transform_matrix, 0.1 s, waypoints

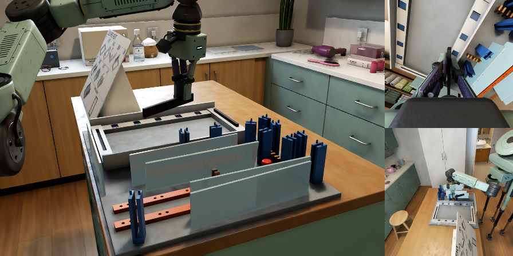R 685 30 167, 0 12 -99, 8 -99 -12, 7. Base. Camera 149 -623 405, 60 71 -37, 75 -66 -3
matrix: 0.997 0.077 0.003 0.685 0.076 -0.990 0.117 0.030 0.012 -0.117 -0.993 0.167; gripper: 0.007
base: 0.000 0.000 0.000

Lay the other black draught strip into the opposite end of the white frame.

matrix: 0.943 0.331 -0.025 0.658 0.332 -0.939 0.087 0.083 0.005 -0.090 -0.996 0.165; gripper: 0.000
base: -0.001 0.000 0.000
